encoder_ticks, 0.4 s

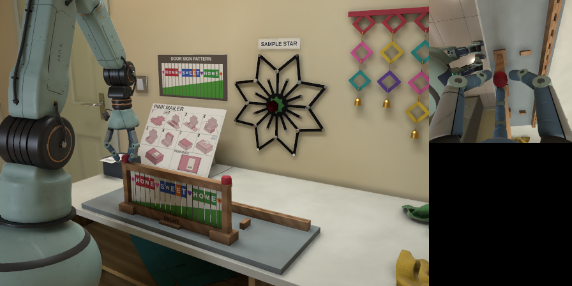R joints -26 3 130 -5 40 58, 299 149 199, 1 0 -100, 88 -48 1, 35, tips 0 -26 147, 22 13 146, -22 13 147. Torso joints 283. Base. Camera -364 -849 522, 71 66 -24, 68 -73 -2
1750,2086,3529,1988,2498,2714,35,0,-26,147,22,13,146,-22,13,147,283,0,0,2048

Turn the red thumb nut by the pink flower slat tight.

1753,2088,3529,1996,2497,2132,36,0,-26,147,21,13,146,-23,13,147,283,0,0,2048
